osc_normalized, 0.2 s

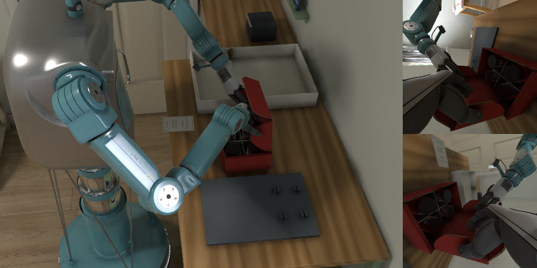R 526 -63 968, 66 3 -75, -3 100 1, 43, tips 14 17 125, 21 75 125, 4 75 125. L 521 72 966, 67 1 -74, -2 100 0, 43, tips 16 -18 125, 21 -75 125, 4 -76 125. Base. Camera 205 -1073 2049, 10 68 -73, 99 -13 1

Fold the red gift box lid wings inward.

[-0.007, 0.006, -0.006, -0.013, -0.007, -0.006, 0.19, 0.007, 0.007, -0.005, 0.000, 0.000, 0.000, 0.000, 0.000, 0.000, 0.000, 0.000, 0.000, 0.000, 0.000, 0.000, 0.16, 0.000, 0.000, 0.000, 0.000, 0.000, 0.000, 0.000, 0.000, 0.000, 0.000, 0.000, 0.000]
